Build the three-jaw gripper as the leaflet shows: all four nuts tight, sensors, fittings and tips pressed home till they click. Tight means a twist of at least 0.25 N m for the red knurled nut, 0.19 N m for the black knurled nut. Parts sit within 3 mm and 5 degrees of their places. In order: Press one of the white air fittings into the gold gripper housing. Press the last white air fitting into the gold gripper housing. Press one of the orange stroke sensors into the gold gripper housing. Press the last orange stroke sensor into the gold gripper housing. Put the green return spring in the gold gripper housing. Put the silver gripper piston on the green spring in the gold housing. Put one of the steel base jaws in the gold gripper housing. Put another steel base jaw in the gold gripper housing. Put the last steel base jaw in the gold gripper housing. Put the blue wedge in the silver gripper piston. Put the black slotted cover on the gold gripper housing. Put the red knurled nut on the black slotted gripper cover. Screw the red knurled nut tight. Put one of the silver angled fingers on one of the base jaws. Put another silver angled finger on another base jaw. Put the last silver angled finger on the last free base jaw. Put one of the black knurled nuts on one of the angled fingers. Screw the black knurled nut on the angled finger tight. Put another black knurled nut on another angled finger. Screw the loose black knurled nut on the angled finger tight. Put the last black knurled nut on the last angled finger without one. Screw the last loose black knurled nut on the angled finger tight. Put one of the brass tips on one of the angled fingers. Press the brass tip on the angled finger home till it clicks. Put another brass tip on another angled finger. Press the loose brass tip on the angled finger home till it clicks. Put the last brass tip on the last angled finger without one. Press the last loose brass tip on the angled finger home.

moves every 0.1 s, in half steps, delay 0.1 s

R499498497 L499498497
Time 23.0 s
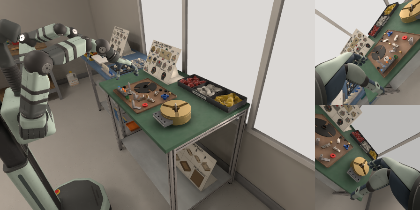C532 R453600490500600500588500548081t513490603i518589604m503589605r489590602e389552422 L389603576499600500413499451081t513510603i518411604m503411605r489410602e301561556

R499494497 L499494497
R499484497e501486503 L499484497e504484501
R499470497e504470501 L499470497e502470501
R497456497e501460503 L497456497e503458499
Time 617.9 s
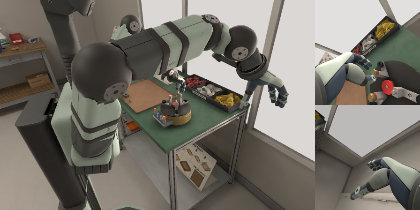C532 R562570361500600500598500522081t513490603i518589604m503589605r489590602e476525322 L524642512500600501438500422024t512479604i520442605m505442605r491466556e469537477

L499498502
hold
hold
L500498500
L503498505
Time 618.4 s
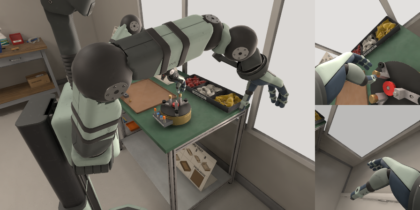C532 R562570361500600500598500522081t513490603i518589604m503589605r489590602e476525323 L525642512500600501438500422024t512479604i520442605m505442605r491466556e469537477

L504500508
L504500508
L506500508
L504502506
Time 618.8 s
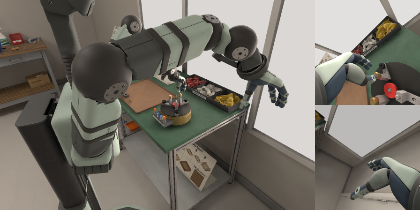C532 R562570361500600500598500522081t513490603i518589604m503589605r489590602e476525322 L526642513500600501438500422024t512479604i520442605m505442605r491466556e469538477

L499506502
L498508499
L498512499
L497516501
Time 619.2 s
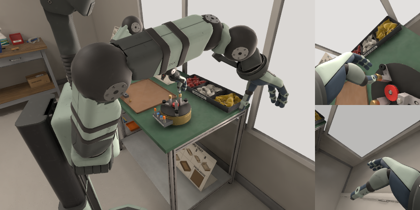C532 R562570360500600500598500522081t513490603i518589604m503589605r489590602e476525322 L527642514500600501438500422025t512480604i520442605m505442605r491466556e470539478

L497520501t500498500
L497524501t501498501
L499502504t501497501
Lt502497501
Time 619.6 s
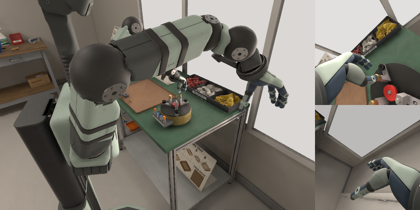C532 R562570360500600500598500522081t513490603i518589604m503589605r489590602e476525323 L527643514500600501438501422026t511481604i520442605m505442605r491466556e471540478

hold
Lt501498500
hold
hold
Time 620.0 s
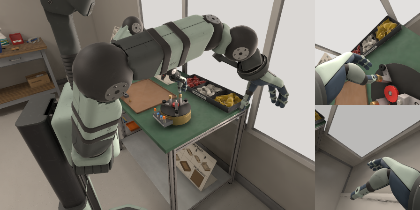C532 R562570360500600500598500522081t513490603i518589604m503589605r489590602e476525323 L527643514500600500438500422024t513479605i520442605m505442605r491466556e470539478

L496498499500500500500
L497492501t500499499
L497492501
Lt500501499
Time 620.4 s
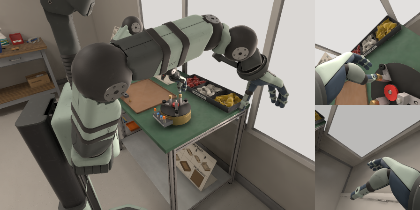C532 R562570361500600500598500522081t513490603i518589604m503589605r489590602e476525323 L527642514499600500438500422023t513478605i520442605m505442605r491466556e470539478

Lt499502500
hold
hold
hold
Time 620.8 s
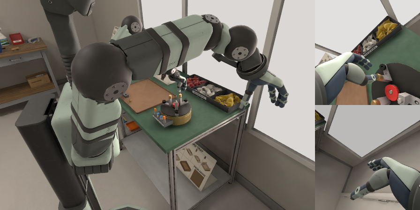C532 R562570361500600500598500522081t513490603i518589604m503589605r489590602e476525322 L527642514500600500438500422024t512479604i520442605m505442605r491466556e470539478

hold
L499498497
L499502497
L498506499
L498510499
L498510499
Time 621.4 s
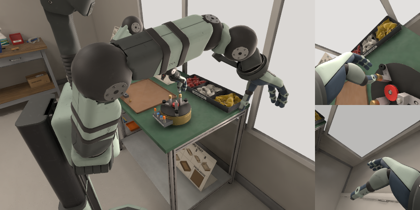C532 R562570360500600500598500522081t513490603i518589604m503589605r489590602e476525322 L527643514499600500438500422024t512479604i520442605m505442605r491466556e470539478

L498512499
L497516501t501499500
L497520501
L497520501
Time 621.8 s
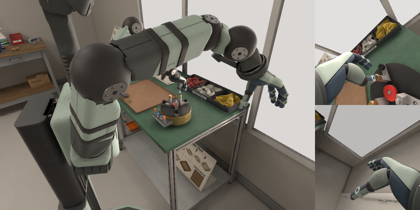C532 R562570360500600500598500522081t513490603i518589604m503589605r489590602e476525323 L527643514500600500438500422025t512480604i520442605m505442605r491466556e471540478

L497520501
L501502504t502498501
L499502504t503498501
hold
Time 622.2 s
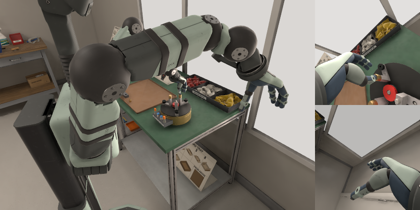C532 R562570360500600500598500522081t513490603i518589604m503589605r489590602e476525323 L527643514499600500438499422025t512479604i520442605m505442605r491466556e471540478

hold
hold
hold
L496504499
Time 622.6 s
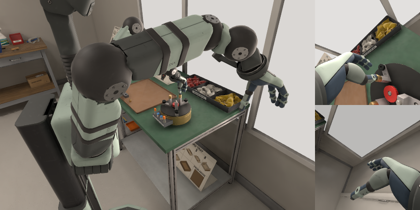C532 R562570360500600500598500522081t513490603i518589604m503589605r489590602e476525323 L527643514500600500438500422023t513478605i520442605m505442605r491466556e471540478

L496502499
hold
L496498499t500500499
L496494499t500501499
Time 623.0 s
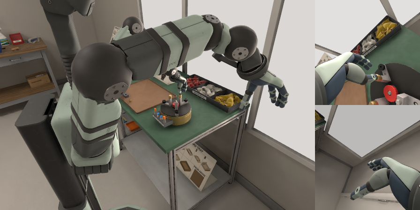C532 R562570360500600500598500522081t513490603i518589604m503589605r489590602e476525323 L527643514500600500438500422023t513478605i520442605m505442605r491466556e471540478

L498488499
L498480499t499501500
L498472499
L493468502
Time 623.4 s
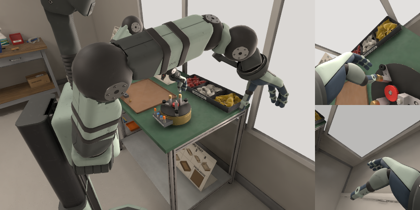C532 R562570361500600500598500522081t513490603i518589604m503589605r489590602e476525323 L527641514500600500438500422024t513479604i520442605m505442605r491466556e469538477

L477478511500494500500
L457490521500488500500
L434496533500482500500
L418496542500476500500
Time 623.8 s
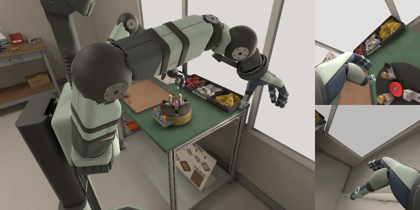C532 R562570360500600500598500522081t513490603i518589604m503589605r489590602e476525322 L522637516500600500441500419024t513479604i520442605m505442605r491466556e465535478

L403500552500472500500
L395506556500470500500
L393518555500470500500
L393530555500470500500
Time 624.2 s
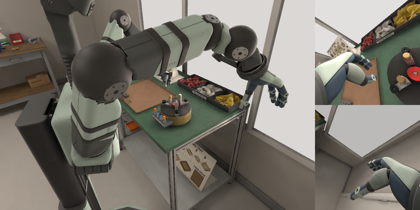C532 R562570361500600500598500522081t513490603i518589604m503589605r489590602e476525322 L502637527500600500459500409024t513479604i520442605m505442605r491466556e456532482

L398538552500470500500
L398542552500470500500
L400546553502472501500
L398548552502472501500
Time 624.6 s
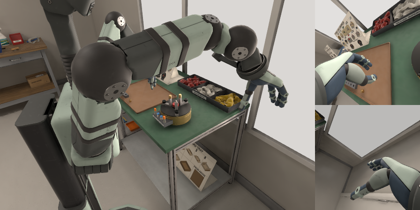C532 R562570361500600500598500522081t513490603i518589604m503589605r489590602e476525323 L480645538500600500480500402024t513479604i520442605m505442605r491466556e449535492

L398550552500470500500
L401550551500470500500
L403550550500472500500
L406550547500474500500
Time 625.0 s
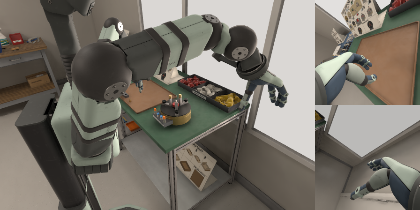C532 R562570361500600500598500522081t513490603i518589604m503589605r489590602e476525323 L458656550500600500502500400024t513479604i520442605m505442605r491466556e444543502

L419546540502478501500
L432544534502480501500
L453544520500486500500e481546532
L476544509500494500500e485544527
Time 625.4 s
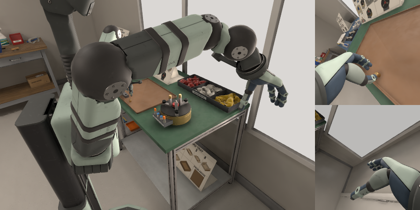C532 R562570361500600500598500522081t513490603i518589604m503589605r489590602e476525323 L440667559499600500520500402024t513479604i520442605m505442605r491466556e439553511

L491534503502498501500e492536518
L496522501
L499508497
hold
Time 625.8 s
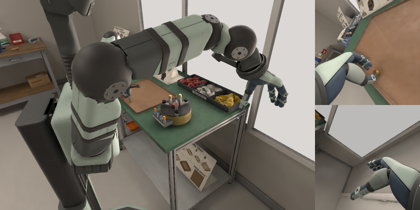C532 R562570361500600500598500522081t513490603i518589604m503589605r489590602e476525323 L436675561499600500523500403024t513479604i520442605m505442605r491466556e436561515

hold
hold
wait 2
L499498496
hold
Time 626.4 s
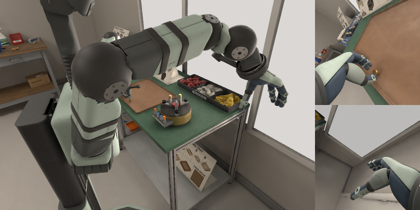C532 R562570361500600500598500522081t513490603i518589604m503589605r489590602e476525323 L437675561499600500523500403024t513479604i520442605m505442605r491466556e436561515

hold
hold
L499502497t500502500i500498500m500498500
L498508499
L498516499498498499500
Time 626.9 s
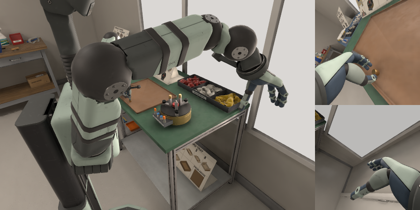C532 R562570361500600500598500522081t513490603i518589604m503589605r489590602e476525323 L437676560499600500523500403025t513479604i520442605m505442605r491466556e436561515

L498520499
L498516499500500500500
L499512497
hold
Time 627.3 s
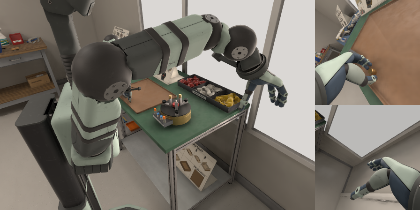C532 R562570361500600500598500522081t513490603i518589604m503589605r489590602e476525323 L437680561499600499523500403028t512481604i520440605m505440605r491466556e436565517

hold
hold
Lt500497500i500503500m500503500
Lt500495500i500504500m500505500
Li500504500
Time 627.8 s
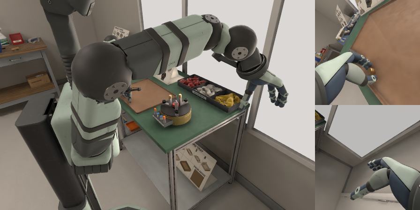C532 R562570361500600500598500522081t513490603i518589604m503589605r489590602e476525323 L437681561499600499523500403025t513480604i520442605m505442605r491466556e435566517

Lt500496500i500504500m500505500
Lt500497500i500504500m500505500
Lt500497500i500504500m500505500
Lt500497500i500505500m500505500
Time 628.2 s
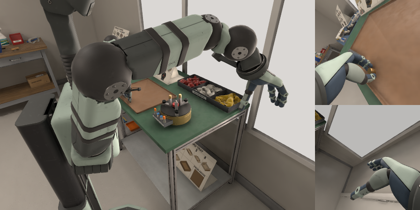C532 R562570361500600500598500522081t513490603i518589604m503589605r489590602e476525323 L437681561499600499523500403015t513475604i520447605m505448605r491466556e435566517

Lt500496500i500505500m500505500
Lt500501500i500505500m500500499
Lt500499500i500501500m500501499
Lt501493498i499502499m500503498r500500499
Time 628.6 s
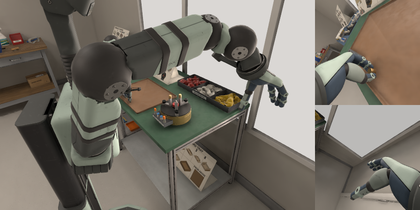C532 R562570361500600500598500522081t513490603i518589604m503589605r489590602e476525323 L437681561499600499523500403012t513475605i520451606m505450605r491466556e435566517

Lt501487496i499503498m500506498r500500497
Lt501491498i499503499m500504499
Lt501491497i499504498m500505498
L499496497r500500498
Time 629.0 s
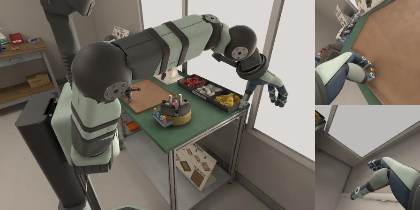C532 R562570361500600500598500522081t513490603i518589604m503589605r489590602e476525323 L437681561499600499523500403010t513473604i520450605m505451605r491466553e435566517

L499492497i499505498r500500498
L499486497r500500498
L499480497
L497476497t500491498r500500498
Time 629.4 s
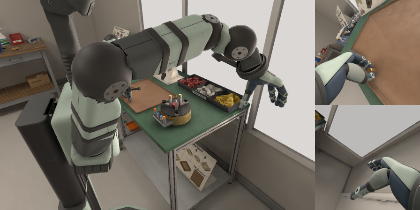C532 R562570361500600500598500522081t513490603i518589604m503589605r489590602e476525323 L437679561499600500523500403009t513473604i520450605m506451605r491466551e436564517

L502468494500502500500
L508460490500504500500
L522454480500508500500i499504499r500499498
L539450467500516500500
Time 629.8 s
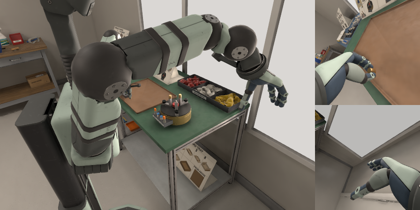C532 R562570361500600500598500522081t513490603i518589604m503589605r489590602e476525323 L438672559499600499521500402009t513473604i520451605m506451605r491466549e437558514

L556446451500522500500
L566444440500526500500e532446456
L575440434500530500500t501491497r500499499e545442441
L577440433500532500500e540444437
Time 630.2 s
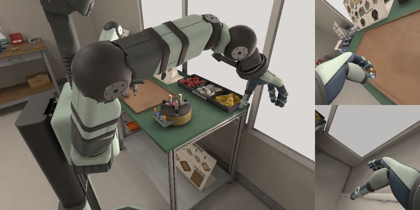C532 R562570361500600500598500522081t513490603i518589604m503589605r489590602e476525323 L452660549499600500504500400009t513473604i520450605m506451605r491465548e442547506

L580440432500532500500e525448439
L579440434500532500500
L577442433500532500500
L577444433500532500500
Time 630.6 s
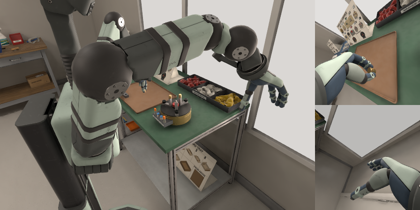C532 R562570361500600500598500522081t513490603i518589604m503589605r489590602e476525323 L470647535499600500479500402009t513473604i520450605m506451605r491464547e448535492

L580446432498532499500
L582450432498532499500
L583460429500534500500
L585474427500534500500
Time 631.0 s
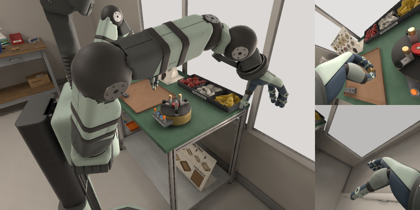C532 R562570361500600500598500522081t513490603i518589604m503589605r489590602e476525323 L488636520499600500456500410009t513473604i520450605m506451605r491464547e450527478

L587488428501534498500
L584498431499534497500
L576506437498532499500
L565510444500528500500
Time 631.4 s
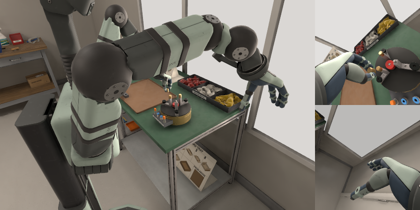C532 R562570360500600500598500522081t513490603i518589604m503589605r489590602e476525323 L507634505500600500435500424009t513472604i520450605m506451605r491464547e456526470

L548518457500520500500
L530530472499512497500
L513534487499506497500
L503528497500502500500
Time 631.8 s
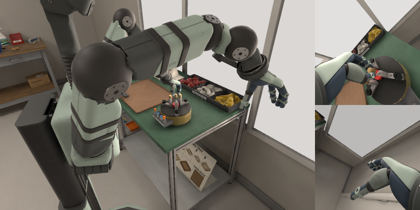C532 R562570360500600500598500522081t513490603i518589604m503589605r489590602e476525322 L517640497500600500425500433009t513472604i520450605m506451605r491464547e464530468

L498516499
hold
hold
hold
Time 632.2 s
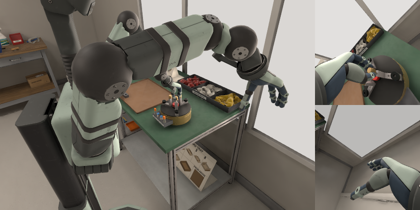C532 R562570361500600500598500522081t513490603i518589604m503589605r489590602e476525322 L517643497500600500425500434009t513472604i520450605m506451605r491464547e467532468

hold
hold
Lm499504499
L497500503
hold
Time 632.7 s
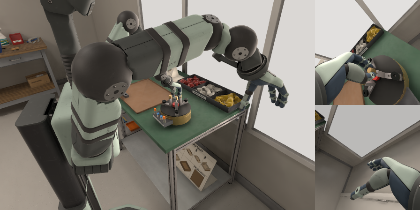C532 R562570361500600500598500522081t513490603i518589604m503589605r489590602e476525322 L517643497500600500425500434009t513472604i520450605m505451605r491464547e467532468

hold
hold
L496500501
L495506503
L495510503
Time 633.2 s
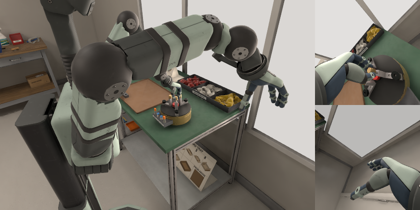C532 R562570360500600500598500522081t513490603i518589604m503589605r489590602e476525322 L517643498500600500425500434009t513472604i520450605m505451605r491464547e467532469

L497510501
L497508501
L496510499
L496512499
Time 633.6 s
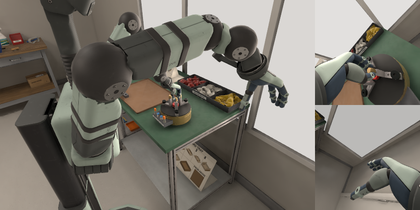C532 R562570361500600500598500522081t513490603i518589604m503589605r489590602e476525322 L517645498500600500425500434009t513472604i520450605m505451606r491464547e469534470

L496512499
Lt500490497i499506498m500505498
L497498501500500500500t500489497i499507498
Lt500488496i499508497
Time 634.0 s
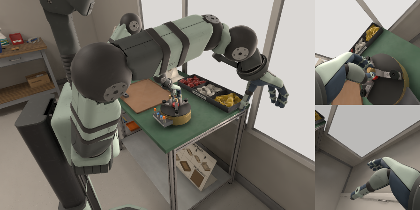C532 R562570360500600500598500522081t513490603i518589604m503589605r489590602e476524322 L517646498500600501425500434008t513472604i520450605m505452605r491464547e470535470

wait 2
Li498507498m500505498
hold
Lt500493498i499505499m500503499
L496504501i499505498
L496506499
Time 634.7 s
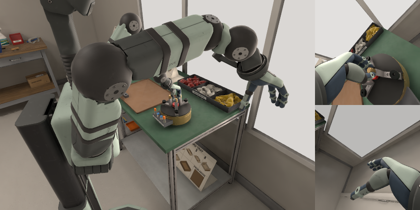C532 R562570360500600500598500522081t513490603i518589604m503589605r489590602e476525322 L517646498500600501425500434009t513472604i520450605m505451606r491464547e470535470

L496506499t500492497i499506498m500504498
Lt500490497
Lt500489497i499507498m500505498
Lt500488497
